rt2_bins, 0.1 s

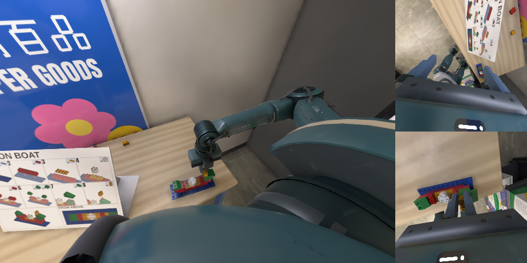R 316 -216 95, 0 -2 -100, -26 -97 1, 15. L 355 268 522, 0 1 -100, 65 -76 -1, 110. Base. Head -33 45. Camera 98 -44 581, 60 -39 -70, -54 -84 0

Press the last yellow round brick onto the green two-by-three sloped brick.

0 128 128 128 128 128 128 194 128 128 128 128 128 128 0 128 128 128 128 128
